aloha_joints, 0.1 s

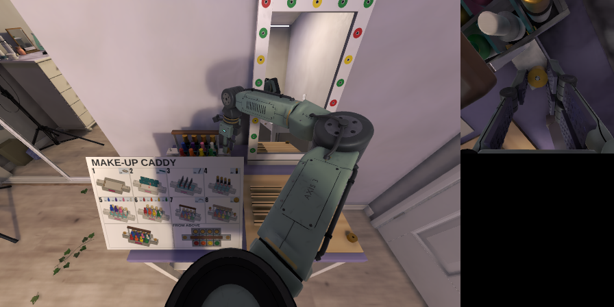R joints 46 109 -97 90 114 -79 164, 777 18 72, 0 11 -99, 84 -54 -6, 23. Torso joints 601. Base. Camera 238 1 554, 72 0 -69, 1 -100 0
[0.808, 1.894, -1.700, 1.579, 1.983, -1.372, 2.857, 0.19, 0.601, 0.000, 0.000, 0.000]

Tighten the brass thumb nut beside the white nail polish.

[0.807, 1.893, -1.701, 1.573, 1.985, -1.375, 2.856, 0.12, 0.601, 0.000, 0.000, 0.000]
